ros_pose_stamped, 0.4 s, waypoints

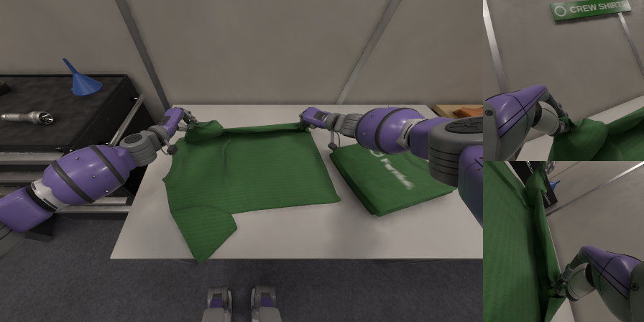R 691 -272 874, 59 2 -81, 48 80 37, 0, tips 14 38 124, 21 50 126, 3 49 125, -12 47 122. L 599 176 955, 55 -42 -72, -78 3 -62, 0, tips 13 -43 124, 23 -50 126, 8 -53 127, -13 -47 121. Base. Head 0 54. Camera 136 0 1358, 59 0 -81, 0 -100 0
right_pose: {position: {x: 0.6913, y: -0.2721, z: 0.8740}, orientation: {x: 0.300, y: 0.902, z: 0.106, w: 0.292}}
right_gripper: {position: 0.0000}
right_thumb: {thumb_x: 0.0140, thumb_y: 0.0382, thumb_z: 0.1244}
right_index: {index_x: 0.0212, index_y: 0.0502, index_z: 0.1256}
right_middle: {middle_x: 0.0028, middle_y: 0.0489, middle_z: 0.1248}
right_ring: {ring_x: -0.0125, ring_y: 0.0469, ring_z: 0.1216}
left_pose: {position: {x: 0.5989, y: 0.1758, z: 0.9554}, orientation: {x: -0.595, y: 0.712, z: -0.364, w: 0.085}}
left_gripper: {position: 0.0000}
left_thumb: {thumb_x: 0.0134, thumb_y: -0.0425, thumb_z: 0.1245}
left_index: {index_x: 0.0226, index_y: -0.0499, index_z: 0.1256}
left_middle: {middle_x: 0.0075, middle_y: -0.0527, middle_z: 0.1270}
left_ring: {ring_x: -0.0129, ring_y: -0.0469, ring_z: 0.1214}
base: {forward: 0.0000, left: 0.0000, turn_left: 0.000}
head: {pan: 0.001, tilt: 0.943}

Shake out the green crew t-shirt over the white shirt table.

right_pose: {position: {x: 0.6799, y: -0.2750, z: 0.8617}, orientation: {x: 0.270, y: 0.919, z: 0.087, w: 0.274}}
right_thumb: {thumb_x: 0.0196, thumb_y: 0.0720, thumb_z: 0.1071}
right_index: {index_x: 0.0187, index_y: 0.0284, index_z: 0.1156}
right_middle: {middle_x: 0.0047, middle_y: 0.0402, middle_z: 0.1198}
right_ring: {ring_x: -0.0123, ring_y: 0.0464, ring_z: 0.1213}
left_pose: {position: {x: 0.5569, y: 0.1677, z: 0.9201}, orientation: {x: -0.603, y: 0.710, z: -0.358, w: 0.060}}
left_thumb: {thumb_x: 0.0193, thumb_y: -0.0766, thumb_z: 0.1058}
left_index: {index_x: 0.0180, index_y: -0.0284, index_z: 0.1150}
left_middle: {middle_x: 0.0045, middle_y: -0.0398, middle_z: 0.1193}
base: {forward: -0.0007, left: 0.0000, turn_left: 0.000}
